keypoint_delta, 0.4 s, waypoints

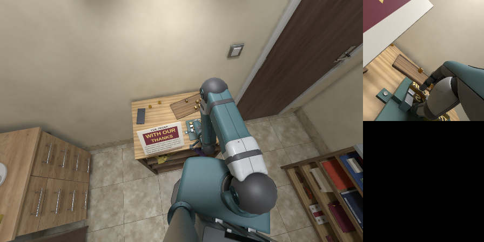R 86 909 414, -11 90 42, -18 -44 88, 19, tips 15 23 124, 15 71 125, 6 43 74. Base. Head 14 63. Camera 950, 0 89 45, 100 0 0

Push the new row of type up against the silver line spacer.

R503496482498499504500503496t500501500i500500500m500500500 B500500500 E500500
